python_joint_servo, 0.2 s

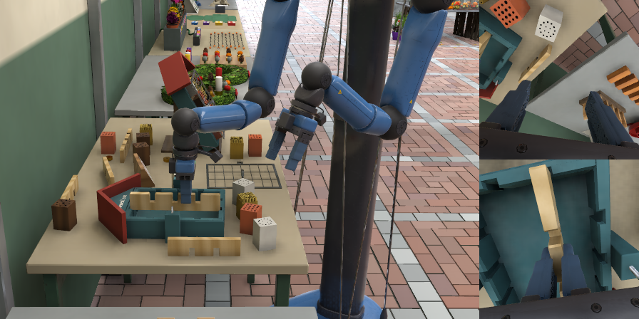R joints 12 11 88 0 -99 49, 495 -305 94, 0 0 -100, 88 47 0, 13. L joints -30 11 116 0 -102 1, 493 -23 264, 36 -21 -91, 49 87 -1, 72. Torso joints 831. Base. Camera 1761 509 797, -83 -42 -36, -46 89 2
right.servo_j([0.214, 0.193, 1.529, 0.003, -1.725, 0.863])
right.gripper.move(0.013)
left.servo_j([-0.523, 0.195, 2.017, 0.004, -1.778, 0.011])
left.gripper.move(0.072)
torso.move(0.831)
base.move(0.000, 0.000, 0.000)

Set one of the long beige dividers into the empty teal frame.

right.servo_j([0.215, 0.191, 1.469, 0.002, -1.662, 0.862])
right.gripper.move(0.000)
